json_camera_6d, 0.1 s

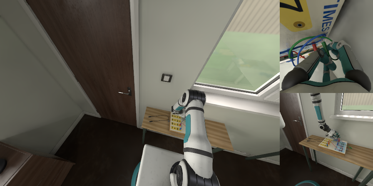R 535 243 1050, 76 33 56, 58 -73 -35, 35, tips 0 28 100, 11 0 142, 14 20 146, -14 20 147, -12 -1 143. Base. Camera 1016, 0 -67 -74
{"arm": {"position": [0.535, 0.243, 1.050], "rotation": [-0.299, -0.594, 0.747, 0.581, -0.734, -0.351], "gripper": 0.035, "thumb": [0.000, 0.028, 0.100], "index": [0.011, 0.000, 0.142], "middle": [0.014, 0.020, 0.146], "ring": [-0.014, 0.020, 0.147], "little": [-0.012, -0.001, 0.143]}, "base": [0.000, 0.000, 0.000]}

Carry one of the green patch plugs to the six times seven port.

{"arm": {"position": [0.536, 0.240, 1.047], "rotation": [-0.299, -0.603, 0.740, 0.581, -0.730, -0.360], "gripper": 0.035, "thumb": [0.000, 0.027, 0.099], "index": [-0.001, 0.000, 0.134], "middle": [0.014, 0.020, 0.146], "ring": [-0.014, 0.020, 0.146], "little": [0.000, 0.000, 0.136]}, "base": [0.000, 0.000, 0.000]}
